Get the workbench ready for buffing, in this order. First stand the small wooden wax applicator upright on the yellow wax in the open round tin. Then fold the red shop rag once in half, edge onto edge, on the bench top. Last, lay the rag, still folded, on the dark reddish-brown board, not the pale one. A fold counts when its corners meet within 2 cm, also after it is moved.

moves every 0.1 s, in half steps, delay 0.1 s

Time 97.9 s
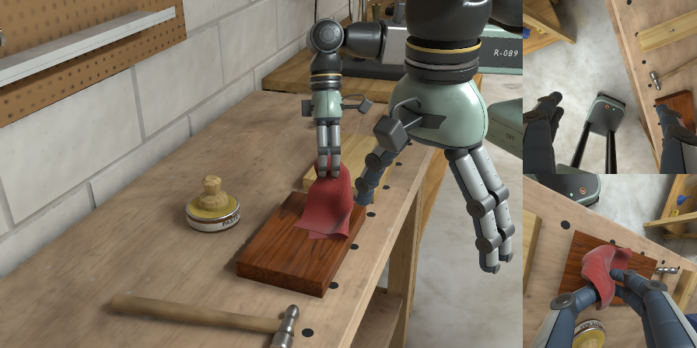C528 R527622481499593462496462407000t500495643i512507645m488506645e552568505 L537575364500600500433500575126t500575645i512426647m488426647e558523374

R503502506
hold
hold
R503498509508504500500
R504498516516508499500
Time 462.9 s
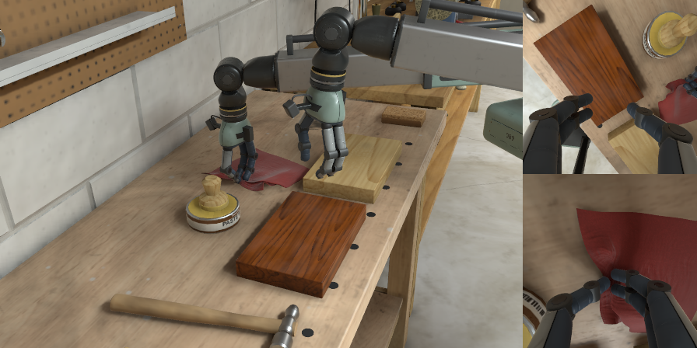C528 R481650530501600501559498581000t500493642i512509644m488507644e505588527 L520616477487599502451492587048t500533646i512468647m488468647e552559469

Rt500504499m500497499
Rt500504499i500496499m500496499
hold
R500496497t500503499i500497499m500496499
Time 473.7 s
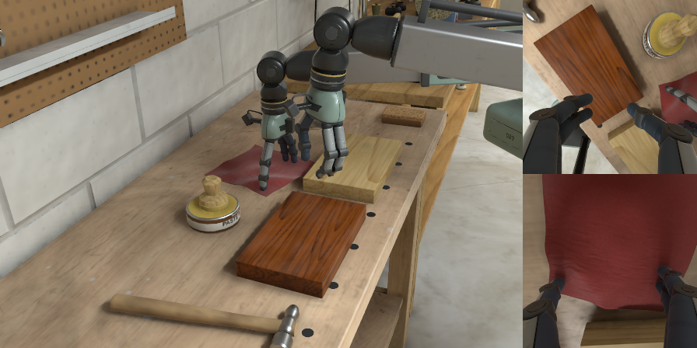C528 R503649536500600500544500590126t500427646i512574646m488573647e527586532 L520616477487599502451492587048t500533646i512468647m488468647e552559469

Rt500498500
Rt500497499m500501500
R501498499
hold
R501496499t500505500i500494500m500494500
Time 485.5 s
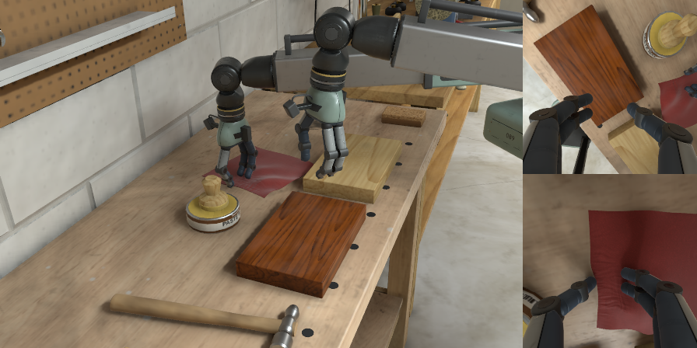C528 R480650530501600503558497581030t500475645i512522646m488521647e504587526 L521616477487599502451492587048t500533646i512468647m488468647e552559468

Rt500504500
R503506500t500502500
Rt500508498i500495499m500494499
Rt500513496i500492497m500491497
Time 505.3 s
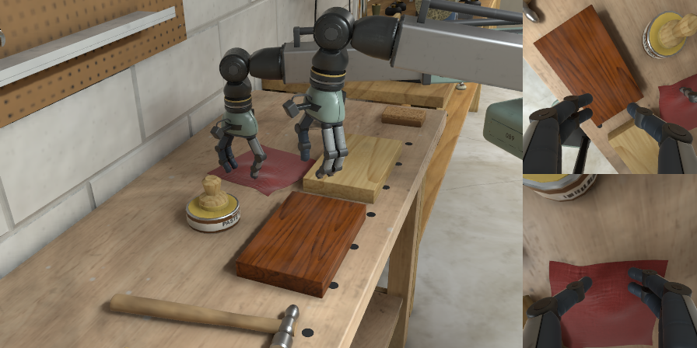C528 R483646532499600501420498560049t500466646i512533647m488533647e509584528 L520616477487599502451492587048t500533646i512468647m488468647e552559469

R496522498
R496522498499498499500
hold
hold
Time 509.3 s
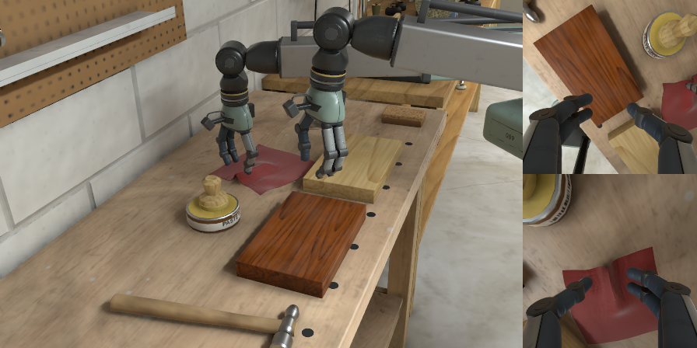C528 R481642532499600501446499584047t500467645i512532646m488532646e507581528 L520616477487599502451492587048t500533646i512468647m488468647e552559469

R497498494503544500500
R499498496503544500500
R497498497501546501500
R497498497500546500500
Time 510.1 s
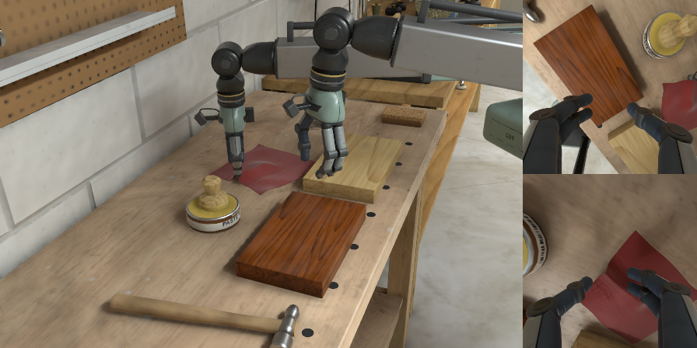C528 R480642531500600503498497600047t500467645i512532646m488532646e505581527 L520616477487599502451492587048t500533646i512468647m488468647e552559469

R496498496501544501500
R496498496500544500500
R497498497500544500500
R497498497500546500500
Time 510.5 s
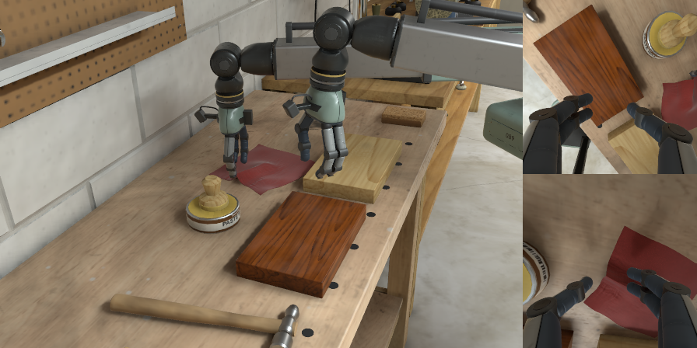C528 R479642530501600503524497597047t500467645i512532646m488532646e504581526 L520616477487599502451492587048t500533646i512468647m488468647e552559469

R497498497501546501500
R497498497501544501500
R499498496501542501500
R500498497500534500500
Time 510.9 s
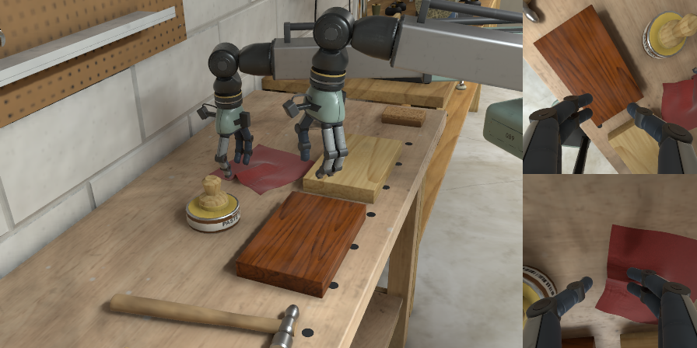C528 R479642530501600503549497587047t500467645i512532646m488532646e503581525 L520616477487599502451492587048t500533646i512468647m488468647e552559469

R500498497500526500500
hold
hold
hold
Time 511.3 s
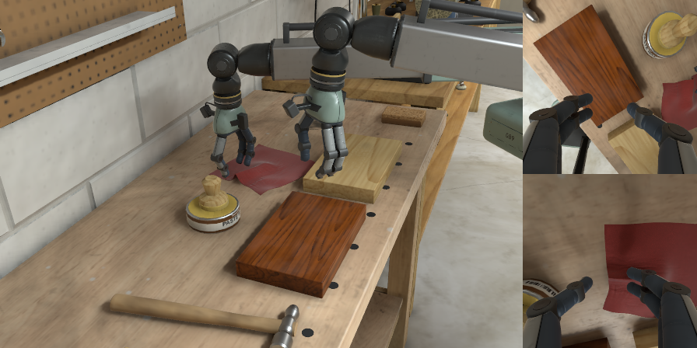C528 R479642530501600503559497581047t500467645i512532646m488532646e503581525 L520616477487599502451492587048t500533646i512468647m488468647e552559469

Rt500502500i500504500m500504500
Rt500507500i500506500m500506500
Rt500507500
hold
hold
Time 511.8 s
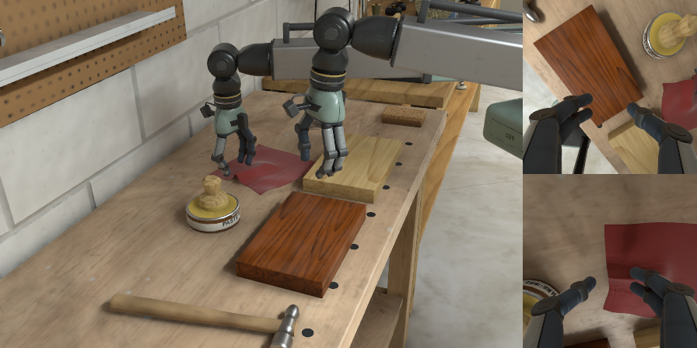C528 R479642530501600503559497581046t500474645i512537646m488537646e503581525 L520616477487599502451492587048t500533646i512468647m488468647e552559469

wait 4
R501498499507502499500
R503498497513506499500
R506502497521508499500
R507504499530512499500
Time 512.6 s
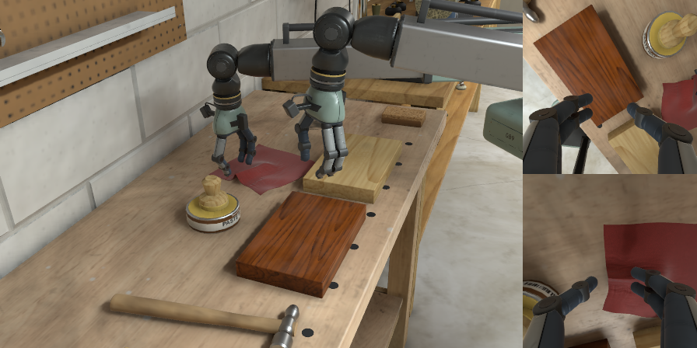C528 R479642530502600507561493579046t500474645i512537646m488537646e503581522 L520616477487599502451492587048t500533646i512468647m488468647e552559469

R509506497535512500500
R507506496535514500500
R509510497530512499500
R507514499524510499500
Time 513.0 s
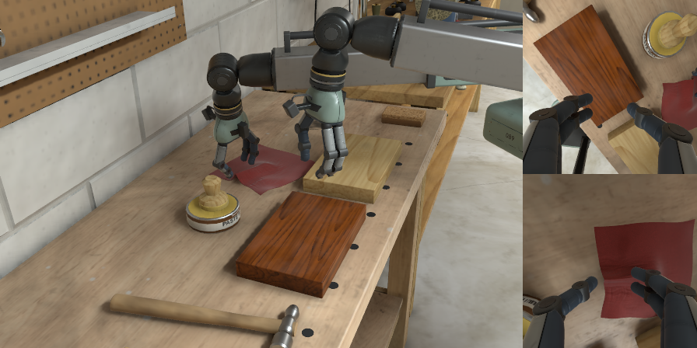C528 R480644530504596527566478572046t500474645i512537646m488537646e503584512 L520616477487599502451492587048t500533646i512468647m488468647e552559469

R506518500516506499500
R504520499
R503514500
hold
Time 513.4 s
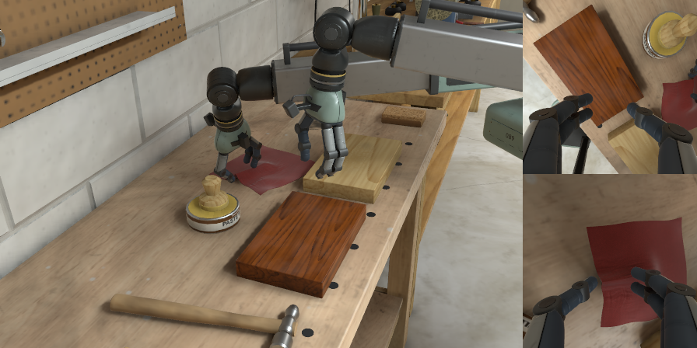C528 R481647530505594535569471567046t500474645i512537646m488537646e503589509 L520616477487599502451492587048t500533646i512468647m488468647e552559469

hold
hold
R503498503
R507498507
R510498510
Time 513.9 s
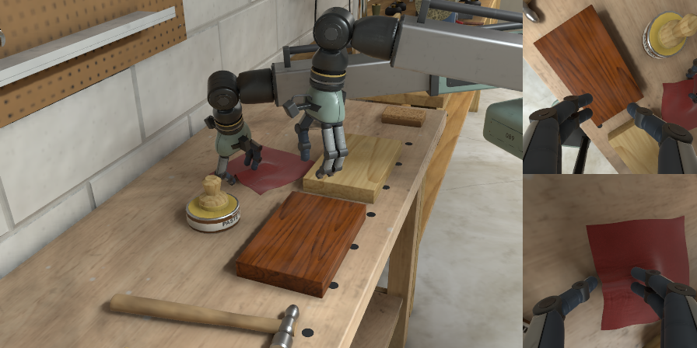C528 R481648531505594535568471567046t500474645i512537646m488537646e503589510 L520616477487599502451492587048t500533646i512468647m488468647e552559469

R512498510
R512498510
R511498509
R507498507
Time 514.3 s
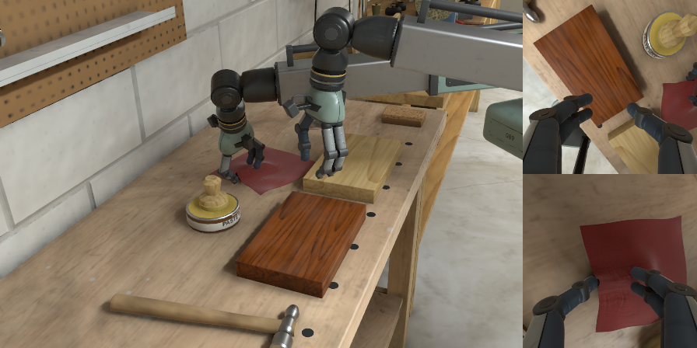C528 R483648532505594535568471567046t500474645i512537646m488537646e505589511 L520616477487599502451492587048t500533646i512468647m488468647e552559469

hold
hold
hold
Ri500491500m500491500
Ri500489500m500489500
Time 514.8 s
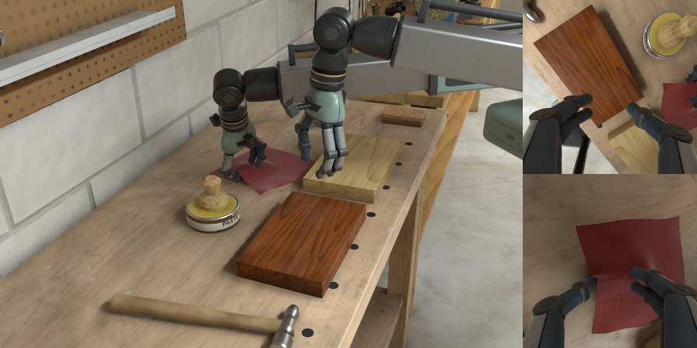C528 R484648533505594535568471567046t500474645i512537646m488537646e506589512 L520616477487599502451492587048t500533646i512468647m488468647e552559469

Rt500501500
Rt500501501
hold
hold
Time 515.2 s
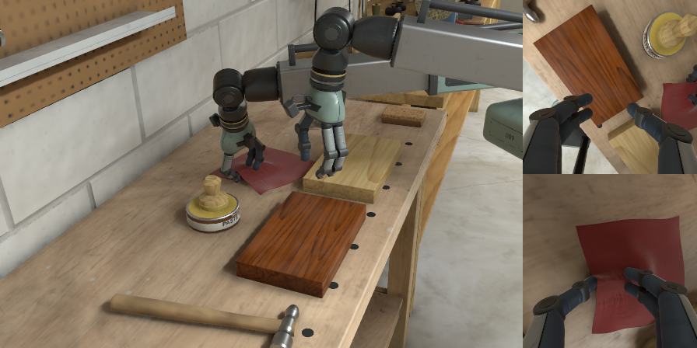C528 R484648533505594535568471567035t500475646i512527646m488527646e506589512 L520616477487599502451492587048t500533646i512468647m488468647e552559469

Rt500499499
R501498499
Rt500498498
Rt500499500
hold
Rt500501501
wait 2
R501498501496498501500
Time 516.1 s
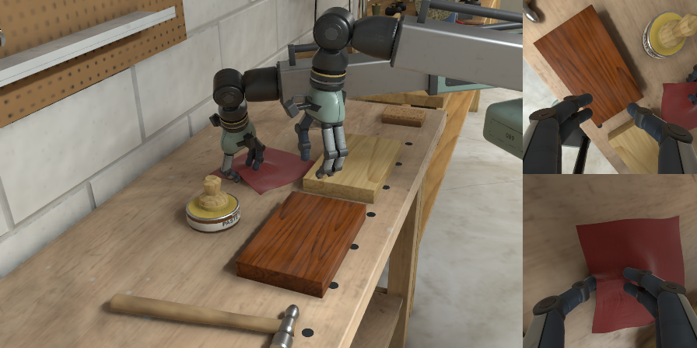C528 R484648533505594535568471567035t500474646i512527646m488527646e506589512 L520616477487599502451492587048t500533646i512468647m488468647e552559469

R500498503489498503500
R501500504480498502500
R503502506476498504500
R501502507473498504500
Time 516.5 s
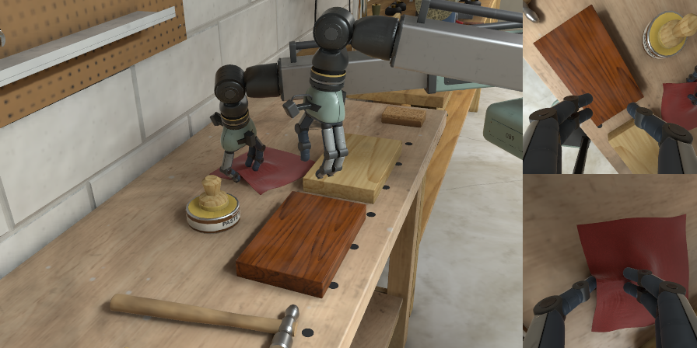C528 R484648534504597526568479570035t500475646i512527646m488527646e507588517 L520616477487599502451492587048t500533646i512468647m488468647e552559469

R501502507473498504500
R500502506472498502500
R501502504474498502500
R501502504477498502500
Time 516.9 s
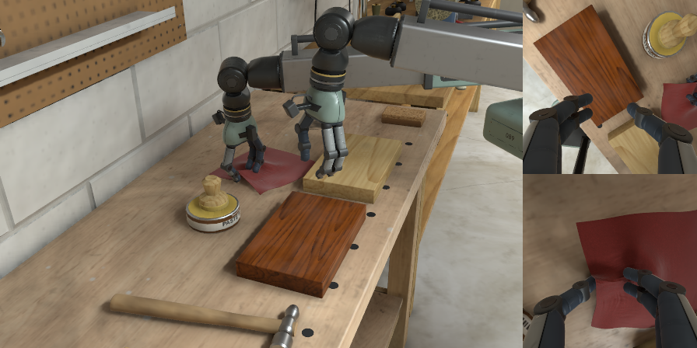C528 R484649534502600510567492573035t500475646i512527646m488527646e508587526 L520616477487599502451492587048t500533646i512468647m488468647e552559469

R501500504483498502500
hold
R501498501496500501500
hold
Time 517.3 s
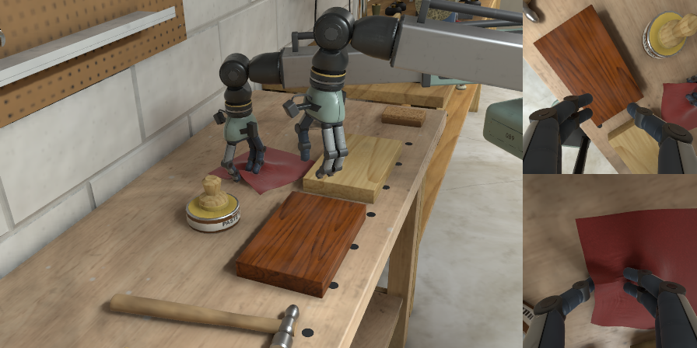C528 R484649535501600502567498574035t500475646i512527646m488527646e508587530 L520616477487599502451492587048t500533646i512468647m488468647e552559469

hold
hold
R501500499
R501502499499500501500
R501504499
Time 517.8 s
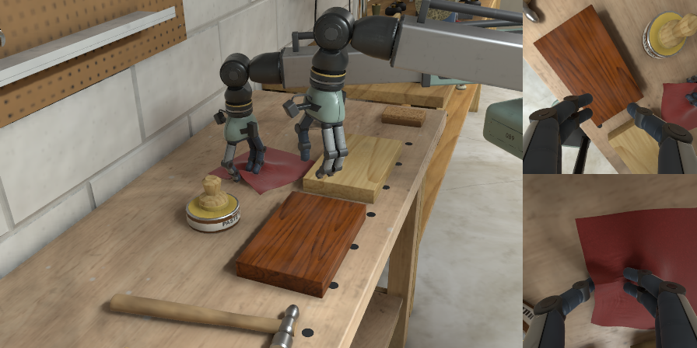C528 R484650535500600502567499574035t500475645i512527646m488527646e508587531 L520616477487599502451492587048t500533646i512468647m488468647e552559469

R501504499
Rt500499500
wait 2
R500502497t500506500i500492500m500492500
Rt500510500
Rt500514499
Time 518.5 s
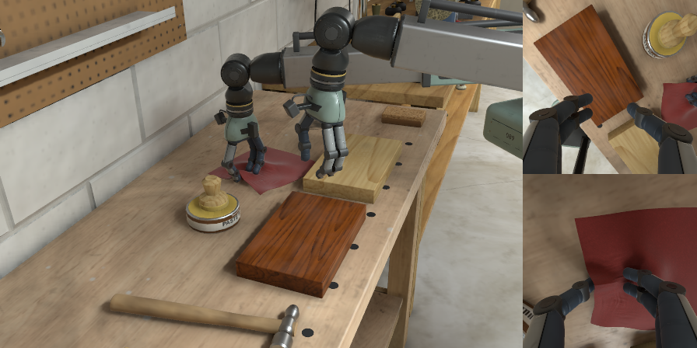C528 R484650535500600501567499574030t500476645i512524646m488524646e509587531 L521616477487599502451492587048t500533646i512468647m488468647e552559469

Rt500514499
Rt500508499
Rt500498500
Rt500491501
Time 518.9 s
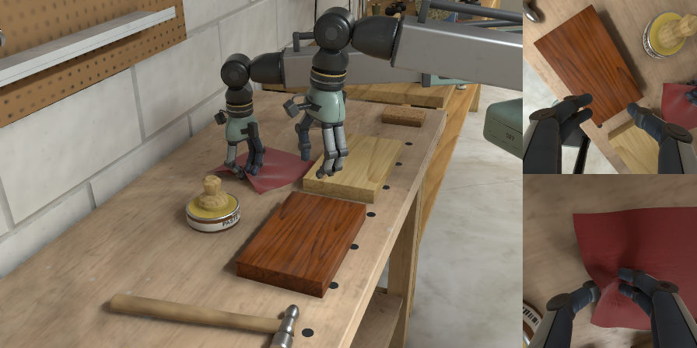C528 R484650535500600501567499574012t500490645i512519646m488519646e509587531 L521616477487599502451492587048t500533646i512468647m488468647e552559469

Rt500490501
hold
Rt500492501
Rt500491501
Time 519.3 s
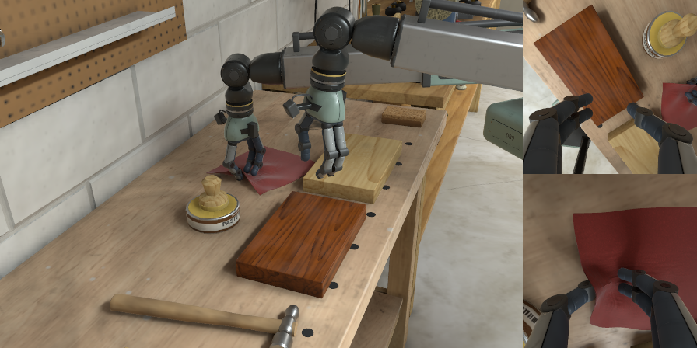C528 R484650535500600501567499574020t500481645i512519646m488519646e509587531 L521616477487599502451492587048t500533646i512468647m488468647e552559469

Rt500490501
hold
Rt500496501
Rt500502500
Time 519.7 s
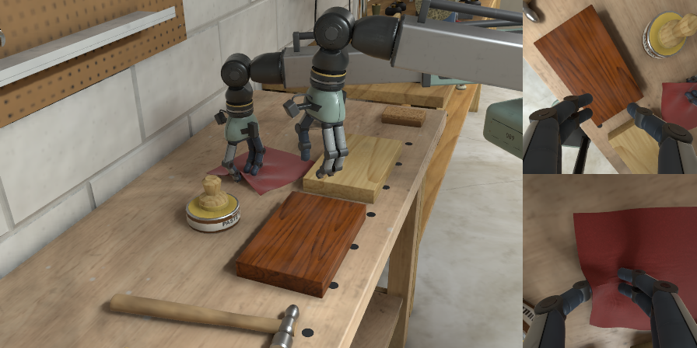C528 R484650535500600501567499574027t500474646i512519646m488519646e509587531 L521616477487599502451492587048t500533646i512468647m488468647e552559469

Rt500505500i500496501m500496501
Rt500505500
Rt500505500i500496500
R499502499t500505500i500494500m500495500
Rt500505500i500494500m500495500
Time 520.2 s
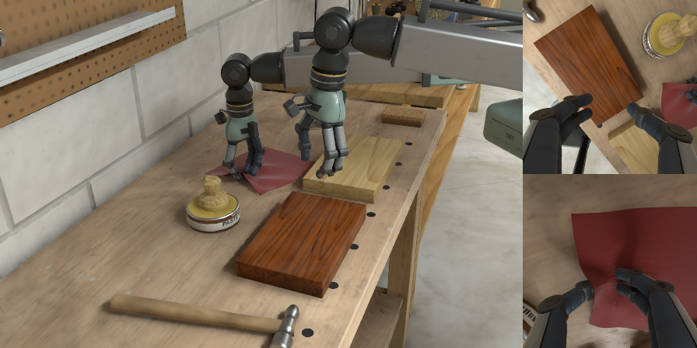C528 R484650535500600501567499574019t500479646i512515647m488516647e509587531 L521616477487599502451492587048t500533646i512468647m488468647e552559469

R500500497t500505500m500495500
Rt500505500i500495500m500495500
Rt500505500i500494500m500495500
Rt500505500m500495500
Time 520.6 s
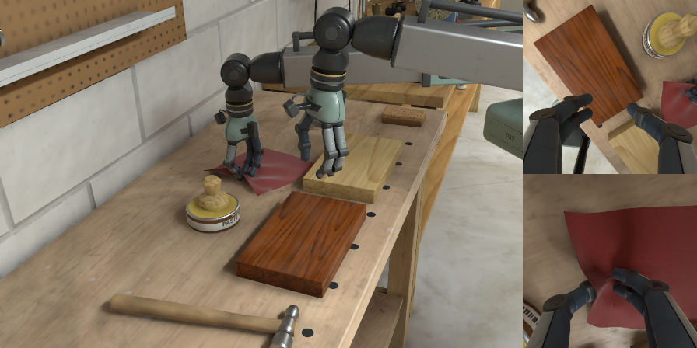C528 R484650535500600501567499574008t500485646i512509647m488510647e509587531 L520616477487599502451492587048t500533646i512468647m488468647e552559469

Rt500505500i500494500m500495500
Rt500506500i500494500m500495500
Rt500506500i500494500m500495500
R499502499t500506499m500494499
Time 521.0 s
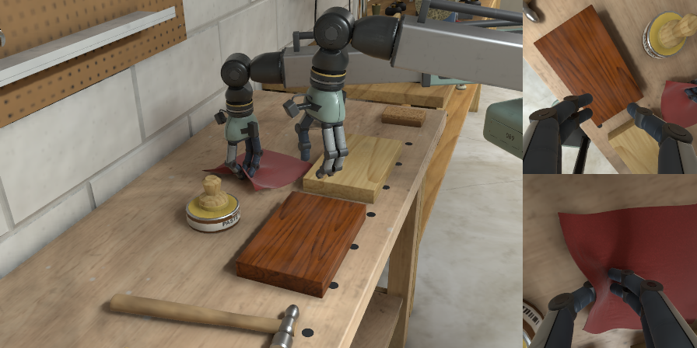C528 R484649535500600501567499574000t500490646i512504647m488506647e509587531 L521616477487599502451492587048t500533646i512468647m488468647e552559469

Ri500497499m500494499
R499502499t500507497i500494497m500495498
Rt500511495i500491496m500492496
Rt500514493i500488494m500490495
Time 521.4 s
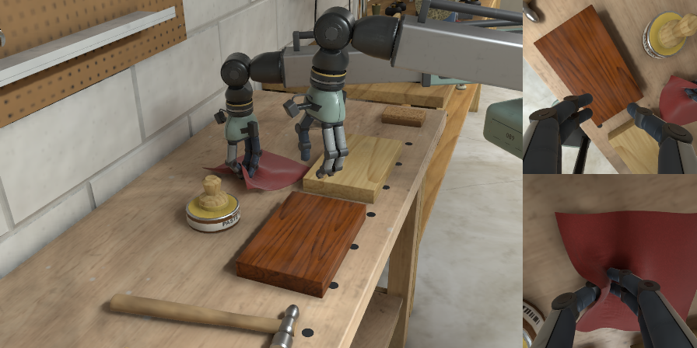C528 R484649535500600501567499574000t500491647i512504648m488505648e509587531 L521616477487599502451492587048t500533646i512468647m488468647e552559469

R500500497
Ri500489495
hold
hold
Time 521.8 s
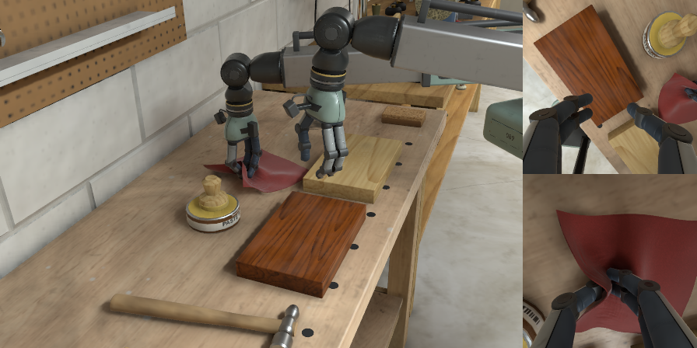C528 R484649535500600501567499574000t500492646i512503647m488504647e509587531 L520616477487599502451492587048t500533646i512468647m488468647e552559469

R499490496
R497478494499500501500
R493470490
R492470488
R492480488
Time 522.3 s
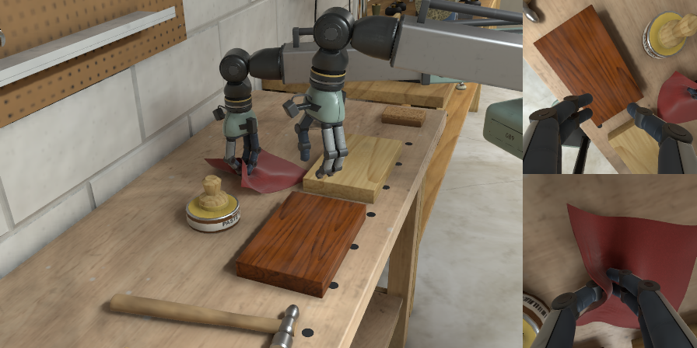C528 R483646534499600501567500574000t500492646i512503647m488504647e508584530 L520616477487599502451492587048t500533646i512468647m488468647e552559469

hold
hold
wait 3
R494494494501500501500
R488490487503500503500
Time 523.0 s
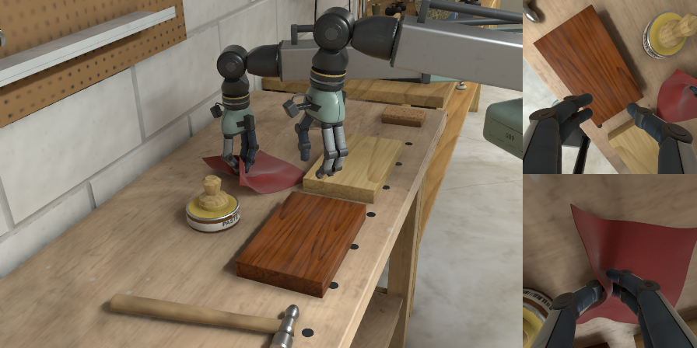C528 R482645533499600501567500574000t500492646i512503647m488504647e507583529 L520616477487599502451492587048t500533646i512468647m488468647e552559469

R481484483
R479482481504500504500
R481478483504500504500
R483476483504500504500
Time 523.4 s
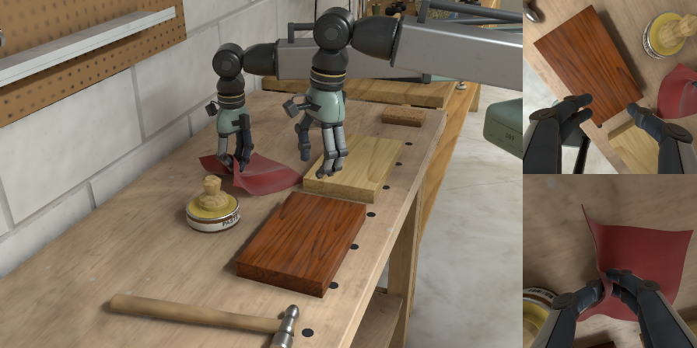C528 R478642530497600503567500574000t500492646i512503647m488504647e505581526 L520616477487599502451492587048t500533646i512468647m488468647e552559469

R488474484503500503500
R492474488503500503500
R494480494
R497488497
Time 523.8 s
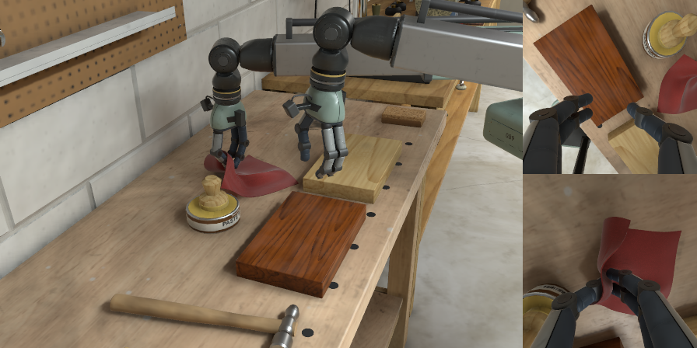C528 R476638528495600504567500574000t500492646i512503647m488504647e504577523 L520616477487599502451492587048t500533646i512468647m488468647e552559469

hold
hold
hold
hold
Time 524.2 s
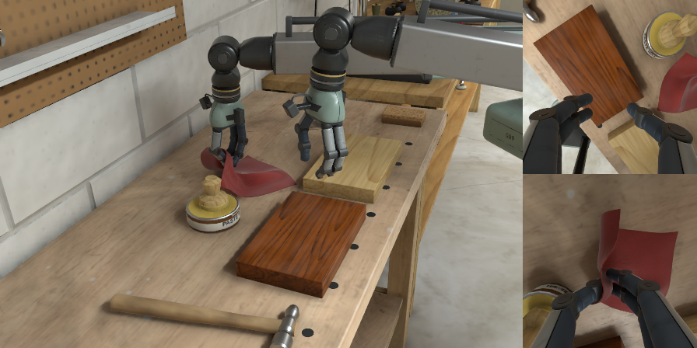C528 R476638528495600504567500574000t500492646i512503647m488504647e504577523 L520616477487599502451492587048t500533646i512468647m488468647e552559469

hold
hold
hold
hold
